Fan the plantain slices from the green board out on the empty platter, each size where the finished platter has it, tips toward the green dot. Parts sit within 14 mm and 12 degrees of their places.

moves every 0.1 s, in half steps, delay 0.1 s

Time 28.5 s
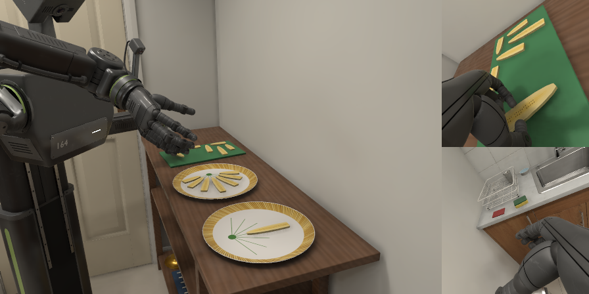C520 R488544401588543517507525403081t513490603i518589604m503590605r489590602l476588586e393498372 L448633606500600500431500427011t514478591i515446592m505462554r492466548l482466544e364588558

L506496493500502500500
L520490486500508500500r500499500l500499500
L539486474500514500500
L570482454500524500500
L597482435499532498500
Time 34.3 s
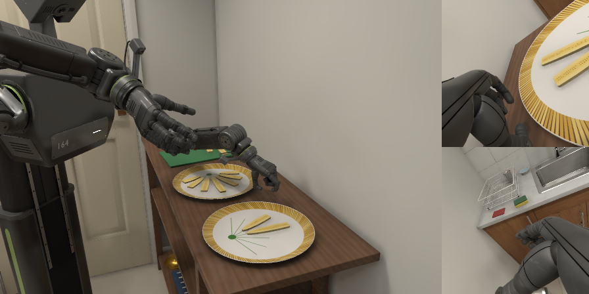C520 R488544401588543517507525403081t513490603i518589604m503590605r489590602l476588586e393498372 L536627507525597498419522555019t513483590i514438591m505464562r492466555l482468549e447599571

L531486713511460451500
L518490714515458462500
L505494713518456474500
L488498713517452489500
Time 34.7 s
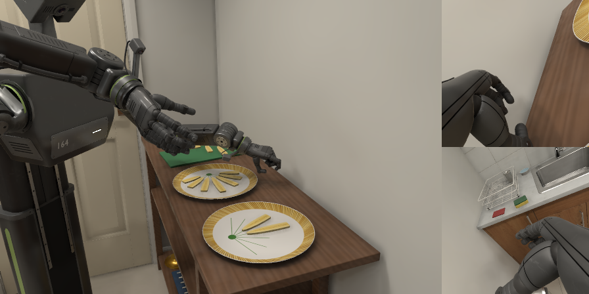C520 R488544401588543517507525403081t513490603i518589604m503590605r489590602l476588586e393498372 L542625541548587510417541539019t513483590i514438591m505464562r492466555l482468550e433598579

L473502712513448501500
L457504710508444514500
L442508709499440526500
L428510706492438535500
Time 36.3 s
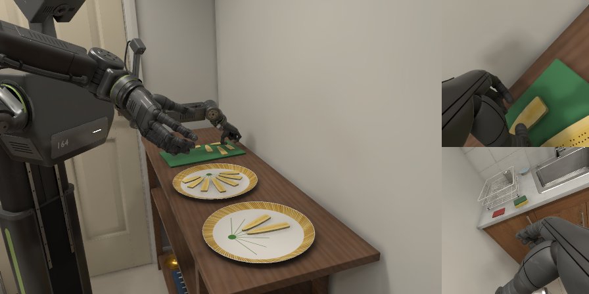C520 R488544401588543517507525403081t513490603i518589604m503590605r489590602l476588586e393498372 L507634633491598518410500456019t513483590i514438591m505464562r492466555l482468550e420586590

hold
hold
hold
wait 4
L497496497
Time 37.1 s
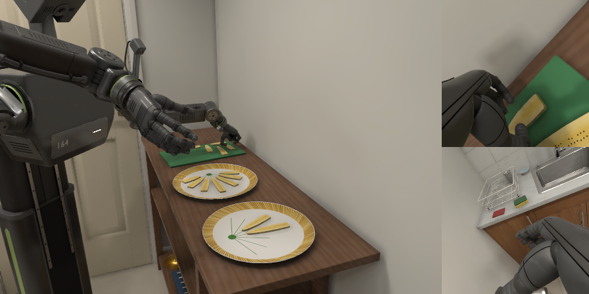C520 R488544401588543517507525403081t513490603i518589604m503590605r489590602l476588586e393498372 L507635633491598518410500456019t513483590i514438591m505464562r492466555l482468550e420587590

hold
hold
L497498499
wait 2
L497510499t501495500i501505500
L497522499
L496524500i501505500
Li500505500
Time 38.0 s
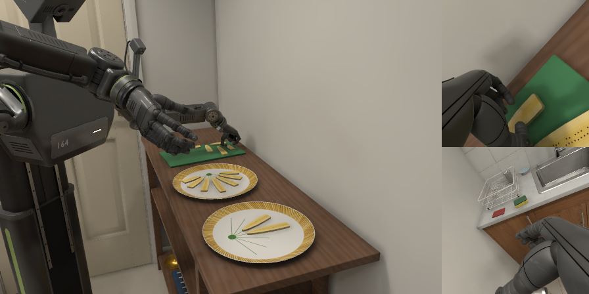C520 R488544401588543517507525403081t513490603i518589604m503590605r489590602l476588586e393498372 L507637633491598518410500456013t514479590i514442591m505464562r492466555l482468550e420587590

Lt500499500i500505500
Lt500502500i500501500
Lt500500499i501502499m500500499r500500499l500499499
Lt500498499i500503498m500500497r500500497l500500498
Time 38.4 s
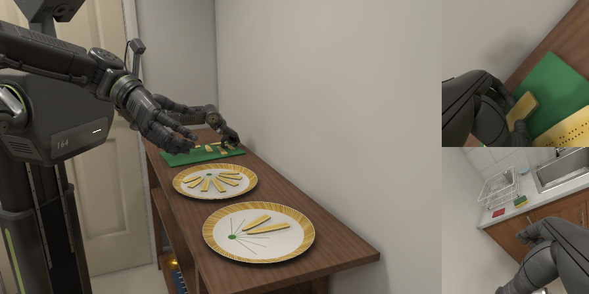C520 R488544401588543517507525403081t513490603i518589604m503590605r489590602l476588586e393498372 L507638633491598519410500456012t514479590i515445592m505464562r492466555l482468549e420588589

L497498499t500496499i500504498
L497492499i500504499m500500497l501500498
L497486499m500500497r500500498l501499498
L499478498r500500498
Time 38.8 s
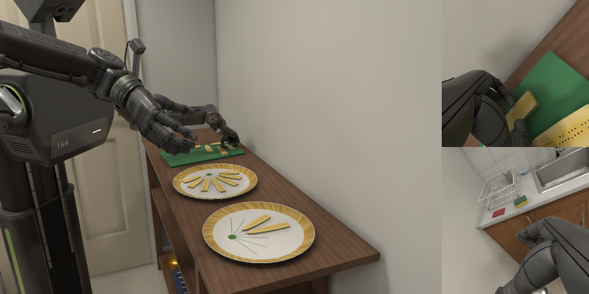C520 R488544401588543517507525403081t513490603i518589604m503590605r489590602l476588586e393498372 L507638633491598518410500456010t514477590i515445591m505463559r492467553l482467547e420588589

L497474499m500500497r500500498l500500498
L497472499
L497476499t500498499m500500498r500499498l500499499
L498478501
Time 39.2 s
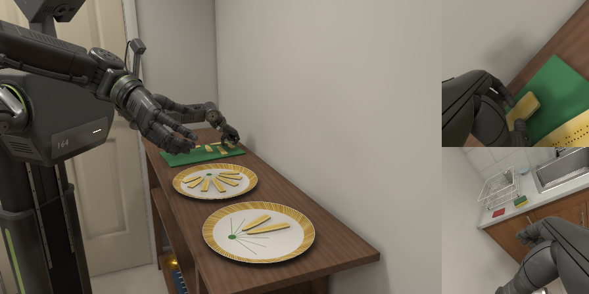C520 R488544401588543517507525403081t513490603i518589604m503590605r489590602l476588586e393498372 L507635633491598518410500456010t514477590i514445592m505463556r492467550l482467545e419587590

hold
hold
L497496499m500499499r499499499l500500499
hold
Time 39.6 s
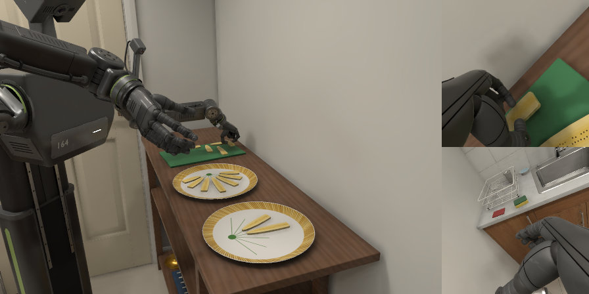C520 R488544401588543517507525403081t513490603i518589604m503590605r489590602l476588586e393498372 L507633633491598518410500456011t514477591i515445592m505463554r491465549l482466544e419586590

hold
L497494499
L497488499
L499476496
L497462493500504500500
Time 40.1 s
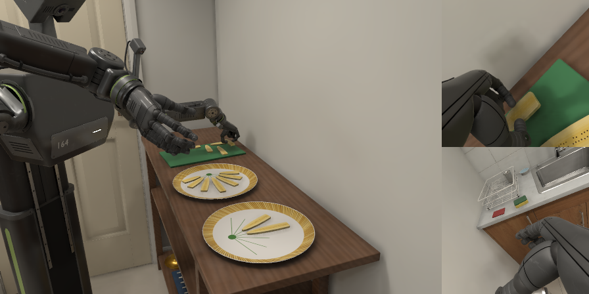C520 R488544401588543517507525403081t513490603i518589604m503590605r489590602l476588586e393498372 L507631633491598518410500456011t514477591i515445592m505462554r491465548l482466544e419586591

L497452480499512498500e485482512
L497450465499524498500
L498458439500540500500
L496470413500558500500
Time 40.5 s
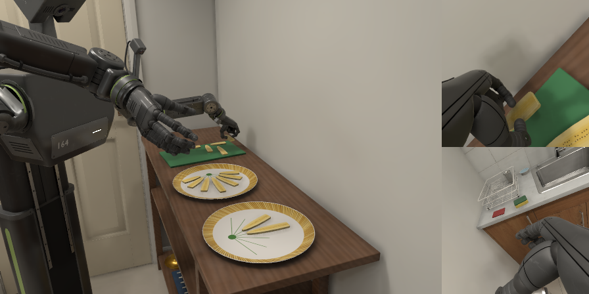C520 R488544401588543517507525403081t513490603i518589604m503590605r489590602l476588586e393498372 L507625628493598519406500465011t514477591i515445592m505462554r491465548l482466544e416583592

L497484381500578500500
L494492357500594500500
L493496333498610501500e471490503
L493498321497618499500e486502497
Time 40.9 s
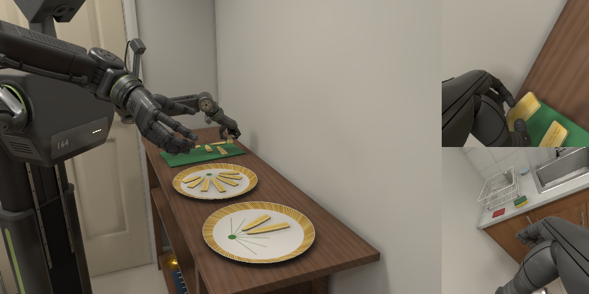C520 R488544401588543517506525403081t513490603i518589604m503590605r489590602l476588586e393498372 L507623609502598522400499510011t514477591i515445592m505462554r491465548l482466544e410582593

L494498312497624499500e506504498
L492500308497628499500
L494498307497630499500
L494498307496630500500
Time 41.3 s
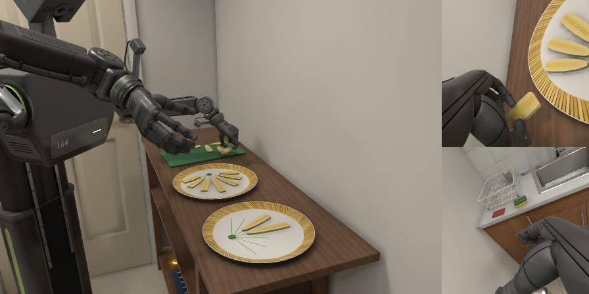C520 R488544401588543517506525403081t513490603i518589604m503590605r489590602l476588586e393498372 L507623576516598515434499575011t514477591i515445592m505462554r491465548l482466544e412581593

L494496307496628500500
L493498305496628501500
L491498306498628501500
L490498309498628501500
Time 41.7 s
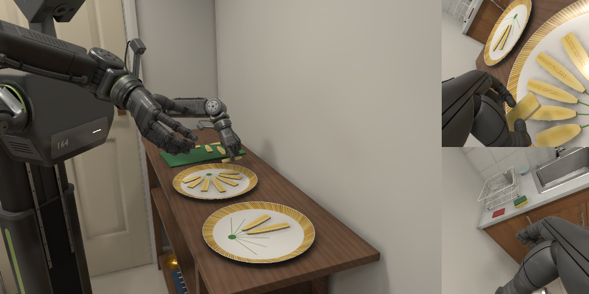C520 R488544401588543517506525403081t513490603i518589604m503590605r489590602l476588586e393498372 L507623545521598501497500600011t514477591i515445592m505462554r491465548l482466544e429578594

L490496326498618501500
L491496349498606501500
L493496365498596501500e626516427
L492496370497592499500e617534410
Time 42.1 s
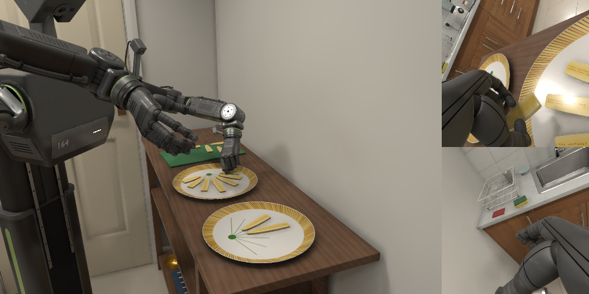C520 R488544401588543517506525403081t513490603i518589604m503590605r489590602l476588586e393498372 L506623523518598491546500589011t514477591i515445592m505462554r491465548l482466544e452573589

L495496365497592499500e626512400
L495494360497592499500e636474392
L496494362499592498500e642438380
L496494367499590498500e637416367
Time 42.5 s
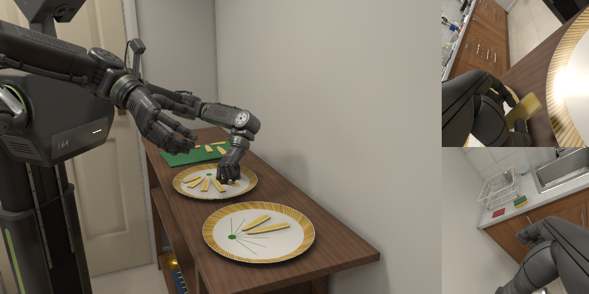C520 R488544401588543517506525403081t513490603i518589604m503590605r489590602l476588586e393498372 L505623500510598482583502556011t514477591i515445592m505462554r491465548l482466544e472573573

L497496377501586497500e622408356
L498496389501578497500e602408349
L500502412501564497500e572428365
L500512434501548497500e545448390
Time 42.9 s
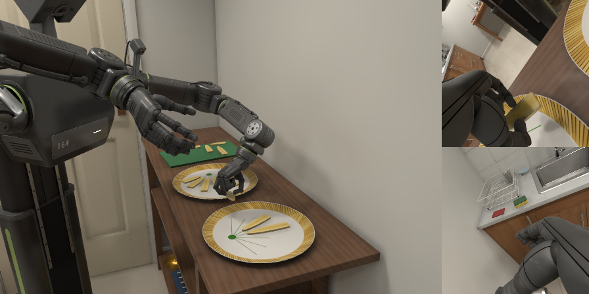C520 R488544401588543517506525403081t513490603i518589604m503590605r489590602l476588586e393498372 L505623480501598479599501511011t514477591i515445592m505462554r491465548l482466544e489560551

L499530460501530497500e527472419
L498546477501518497500e517488438
L498558490e510500453
L499564496e505510462
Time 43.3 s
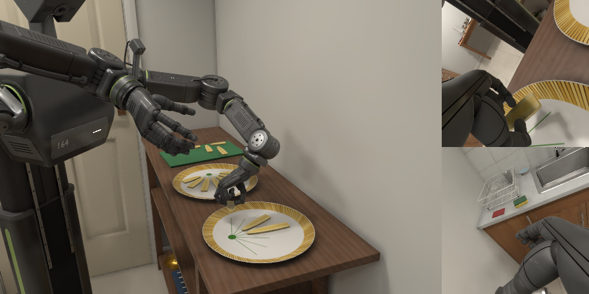C520 R488544401588543517507525403081t513490603i518589604m503590605r489590602l476588586e393498372 L505629476500598479600501501011t514477591i515445592m505462554r491465548l482466544e493557540

L498562501500500500500e501518470
L498554501
L498538501
L498522501
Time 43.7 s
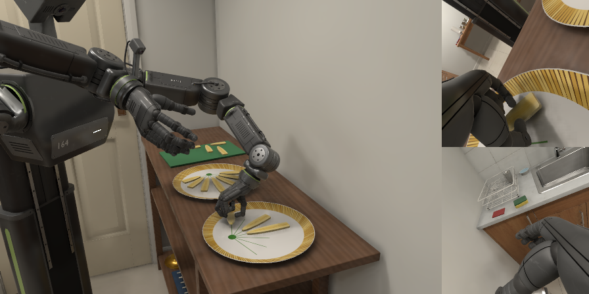C520 R488544401588543517507525403081t513490603i518589604m503590605r489590602l476588586e393498372 L505638476499598479600501501011t514477591i515445592m505462554r491465548l482466544e493560536

hold
hold
hold
hold
Lt500499499i500502499
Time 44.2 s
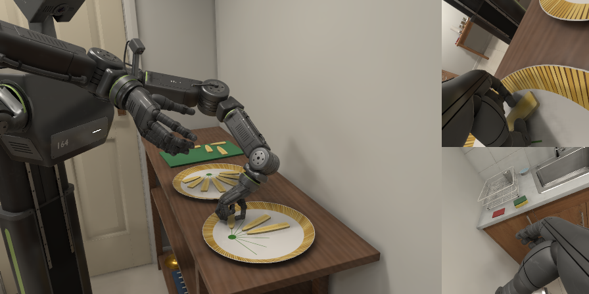C520 R488544401588543517507525403081t513490603i518589604m503590605r489590602l476588586e393498372 L505639476500598479600500501010t514477590i515445591m505462554r491465548l482466544e493560536

L496498501t500500501i500501500
L496490501t500501500i500499500
L497476503t500502500i500498500
L500454504t500503500i500497500
L499438509500498500500t499508501i499492500m500501503r500500502l500500501e503458520
L502442521499494498500t499509500i499490500m500501506r500500503l501502503e503452529
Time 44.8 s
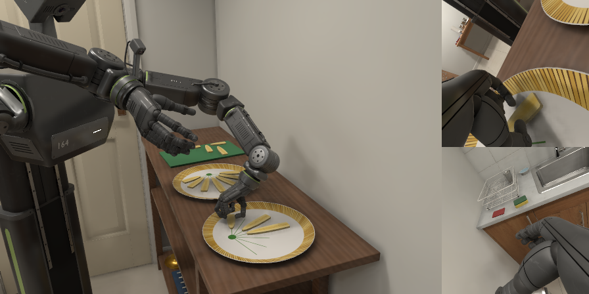C520 R488544401588543517507525403081t513490603i518589604m503590605r489590602l476588586e393498372 L505635476500598479600501501014t514480590i514443591m505462554r491465549l482466544e493557538

L505460541499488498500m500501506r500501503l500501504e499458541
L512478570499478496500m500500505r500500502e487472572
L517488600498468494500t500501500r500500502l500500503e473480603
L524492634494456490500e454482636
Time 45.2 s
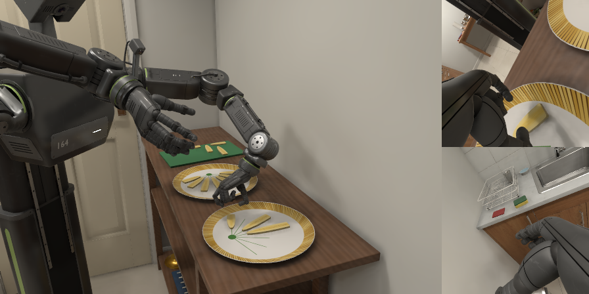C520 R488544401588543517507525403081t513490603i518589604m503590605r489590602l476588586e393498372 L506629483503598479600499508026t513488590i513433591m505464561r491465552l482467548e492551548

L525494664492448486500m500500501r500500502e429488660
L525494687493438481500l500500501e407486669
L522494700494434479500
L516492706498430477500r500501501
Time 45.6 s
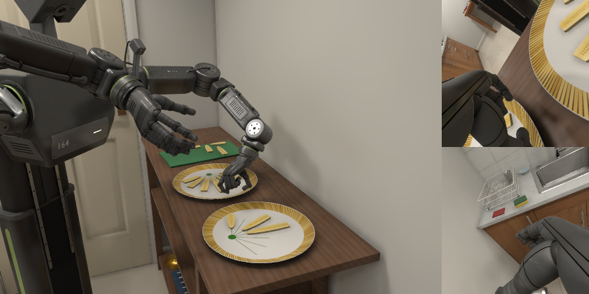C520 R488544401588543517507525403081t513490603i518589604m503590605r489590602l476588586e393498372 L511628508517596478593492536026t513488590i513433591m505464562r491465554l482467550e479549574

L507494707500430478500
L496494705504428481500
L484494703505430485500r500500501
L470496700507430491500
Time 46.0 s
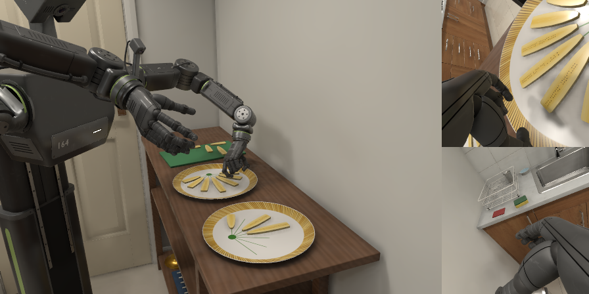C520 R488544401588543517507525403081t513490603i518589604m503590605r489590602l476588586e393498372 L513627540534593487572483568026t513488590i513433591m505464562r491466555l482467550e457547593

L460496696507432495500e365492556
L446498693503434501500
L434500689498436507500
L418502686494438511500
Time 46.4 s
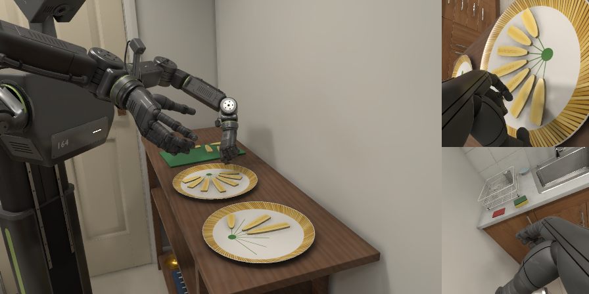C520 R488544401588543517507525403081t513490603i518589604m503590605r489590602l476588586e393498372 L507627572538592503542480588026t513488590i513433591m505464562r491466556l482467550e436546601

L406504684490438513500e399504516
L394504680486440514500e407516510
L386504677484440513500e419524506
L381506668482444514500
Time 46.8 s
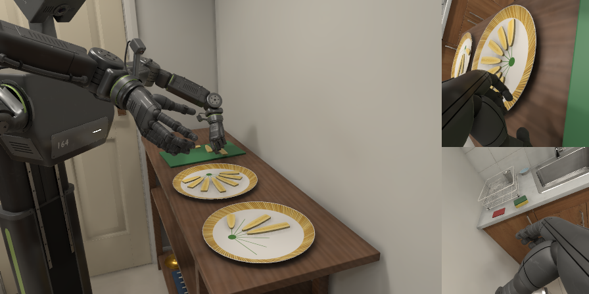C520 R488544401588543517507525403081t513490603i518589604m503590605r489590602l476588586e393498372 L492628601530595508512488599026t513488590i513433591m505464562r491466556l482467550e421548603

L381506658481446512500
L390508637484452508500
L406512616488458507500
L425518589493466505500
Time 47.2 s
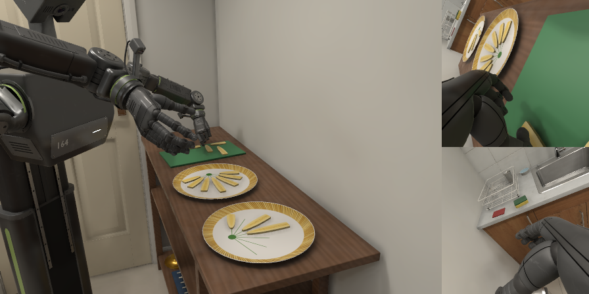C520 R488544401588543517507525403081t513490603i518589604m503590605r489590602l476588586e393498372 L472629627522597505481499598026t513488590i513433591m505464562r491466556l482467550e414553603

L445524564497474503500
L465526542
L481526522501492502500
L491520510
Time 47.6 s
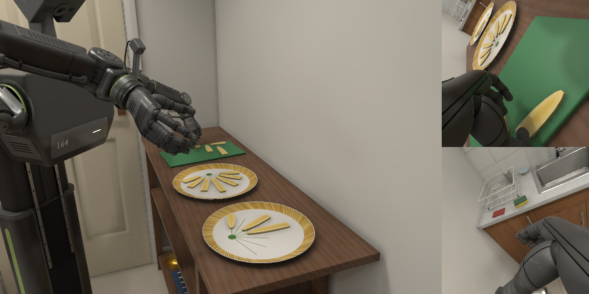C520 R488544401588543517507525403081t513490603i518589604m503590605r489590602l476588586e393498372 L465633635520598506470500596026t513488590i513433591m505464562r491466556l482467550e415558602

Le505516496
hold
hold
L497500499
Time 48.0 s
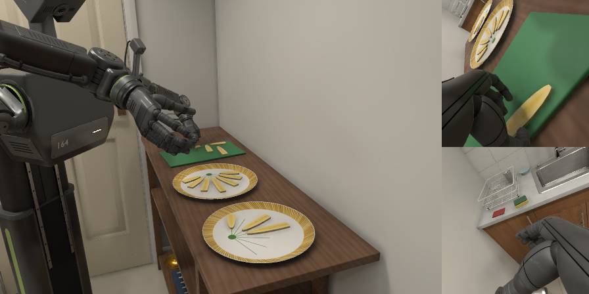C520 R488544401588543517507525403081t513490603i518589604m503590605r489590602l476588586e393498372 L465635636519598506470500595026t513488590i513433591m505464562r491466556l482467550e416560601

hold
hold
hold
L499506496t500498500i500503500
L498514494499500498500t500496500i500505500
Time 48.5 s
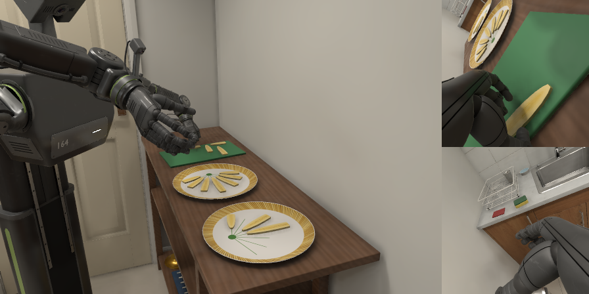C520 R488544401588543517507525403081t513490603i518589604m503590605r489590602l476588586e393498372 L465635636519598506470500595026t513487590i513434591m505464562r491466556l482467550e416560601

L498518494i500505500
L497516497t501497500i501505500
L499510498i501505500
Lt500498500i500505500
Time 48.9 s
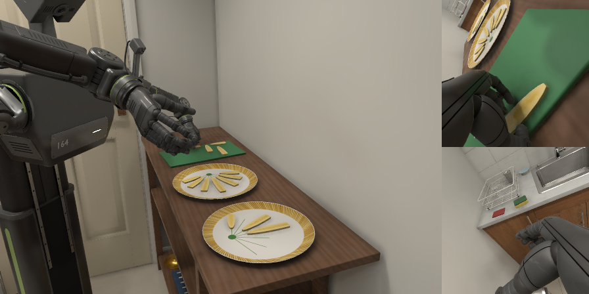C520 R488544401588543517507525403081t513490603i518589604m503590605r489590602l476588586e393498372 L465638635520598506470500595019t514483590i514440591m505464562r491466556l482467550e416562601

Lt500498500i500505500
Lt500496500i500505500
Lt501496500i501505500
Lt501496500i501505500
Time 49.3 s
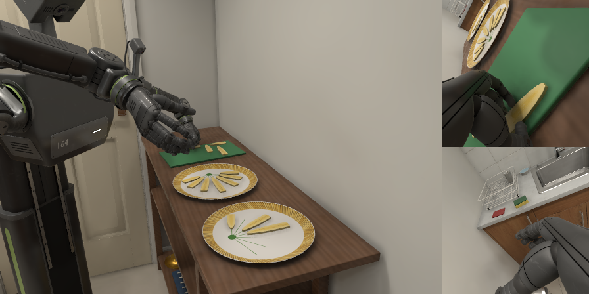C520 R488544401588543517507525403081t513490603i518589604m503590605r489590602l476588586e393498372 L465638635520598506470500595012t514480591i515446592m505464562r491466556l482467550e417562601

Lt500500499i500501499
Lt500497499i500503498m500500498r500500498l501500498
L497496499m500500497
L497492499t500496499i501504499r500500497
L497486499m500500497l501500498
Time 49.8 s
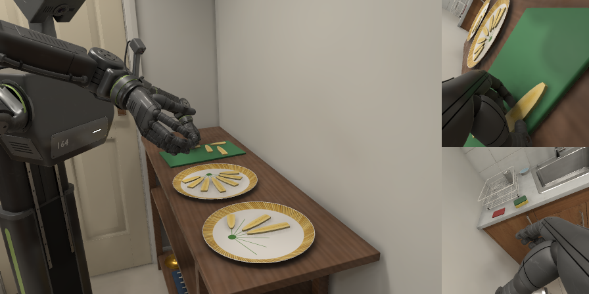C520 R488544401588543517507525403081t513490603i518589604m503590605r489590602l476588586e393498372 L465638635520598506470500595011t514478591i515446591m505464560r491466554l482467548e416562601

L497480499i501505498r500500498
L497474499m500500497r500500498l500500498
L497474499
L497476499m500500497r500500498l500500498
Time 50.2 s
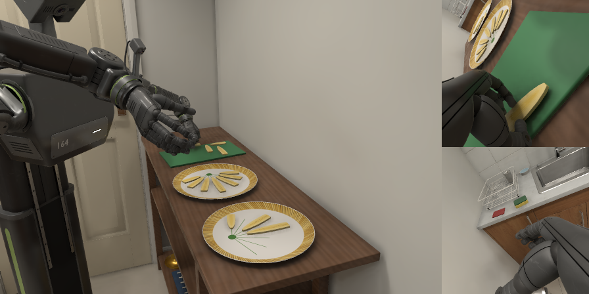C520 R488544401588543517507525403081t513490603i518589604m503590605r489590602l476588586e393498372 L465635636520598506470500595011t514478591i515446592m505464556r492466551l482467546e415560601

L497480499
L497486499
Lm500499499r500499498l500499499
hold
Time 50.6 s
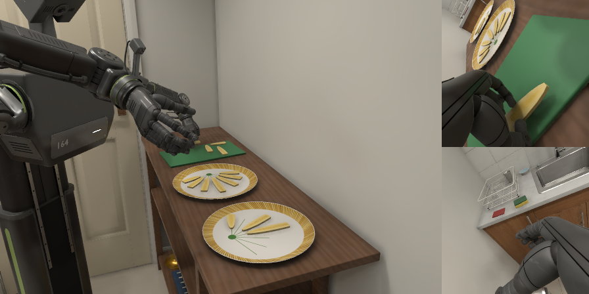C520 R488544401588543517507525403081t513490603i518589604m503590605r489590602l476588586e393498372 L465633636520598506470500595011t514478591i515446592m505463554r492466550l482467544e414558602

hold
L499496498
L502494495
L508490486
L516484475502502499500
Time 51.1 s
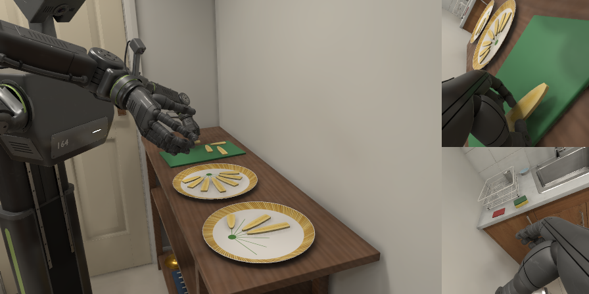C520 R488544401588543517507525403081t513490603i518589604m503590605r489590602l476588586e393498372 L465632635520598506470500595011t514478591i515446592m505463554r492465548l482466544e413558602

L532482455502506499500
L546480437500510500500
L567484412499512498500
L582488391499514498500e517478506
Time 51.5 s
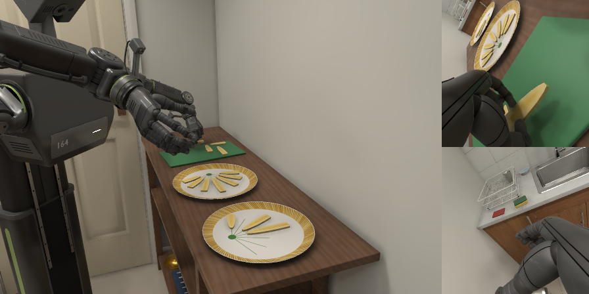C520 R488544401588543517507525403081t513490603i518589604m503590605r489590602l476588586e393498372 L472630627520598506474500596011t514478591i515446592m505463554r492465548l482466544e412555602

L599492367499518498500
L609494350500520500500
L616496335498524501500
L616498324498524501500
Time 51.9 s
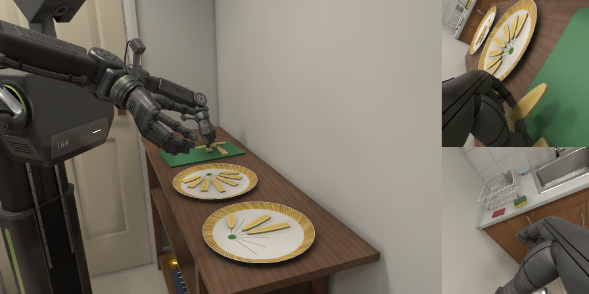C520 R488544401588543517506525403081t513490603i518589604m503590605r489590602l476588586e393498372 L488629606520598504483499599011t514478591i515446592m505463554r492465548l482466544e418551603

L612498317497526499500
L606498315499524498500
L599496312499524498500
L592496310499524498500
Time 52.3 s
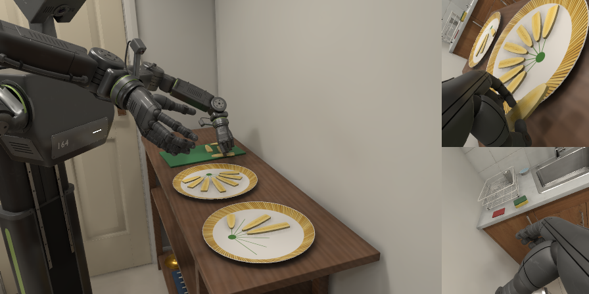C520 R488544401588543517506525403081t513490603i518589604m503590605r489590602l476588586e393498372 L506629578520598501497499600011t514478591i515446592m505463554r492465548l482466544e434550601

L584496307499524498500
L574496304499526498500
L564498299499526498500
L554498297499526498500
